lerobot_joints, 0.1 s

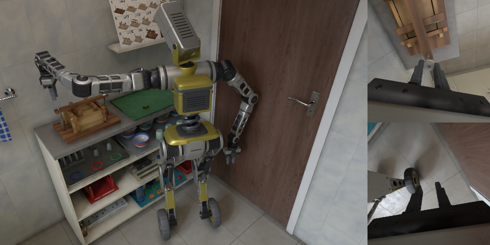R joints 16 45 -112 70 0 -23 106, 81 -330 466, 0 0 -100, 0 -100 0, 30. L joints 69 111 -59 75 94 -103 -128, 190 677 1065, 0 0 -100, -100 9 0, 23. Torso joints 411. Base. Camera -1228 371 1743, 81 -23 -55, -27 -96 0
{"right_j1.pos": 16.2, "right_j2.pos": 45.1, "right_j3.pos": -112.2, "right_j4.pos": 70.0, "right_j5.pos": 0.0, "right_j6.pos": -22.8, "right_j7.pos": 105.5, "right_grip.pos": 27, "left_j1.pos": 69.3, "left_j2.pos": 111.2, "left_j3.pos": -58.7, "left_j4.pos": 75.3, "left_j5.pos": 94.0, "left_j6.pos": -103.4, "left_j7.pos": -128.4, "left_grip.pos": 21, "t1.pos": 410.6, "forward.pos": 0.0, "left.pos": 0.0, "turn_left.pos": 0.0}

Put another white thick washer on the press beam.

{"right_j1.pos": 16.2, "right_j2.pos": 45.0, "right_j3.pos": -112.2, "right_j4.pos": 70.1, "right_j5.pos": 0.0, "right_j6.pos": -22.9, "right_j7.pos": 105.5, "right_grip.pos": 27, "left_j1.pos": 69.6, "left_j2.pos": 111.2, "left_j3.pos": -60.5, "left_j4.pos": 75.4, "left_j5.pos": 94.3, "left_j6.pos": -101.9, "left_j7.pos": -128.4, "left_grip.pos": 0, "t1.pos": 410.5, "forward.pos": 0.0, "left.pos": 0.0, "turn_left.pos": 0.0}
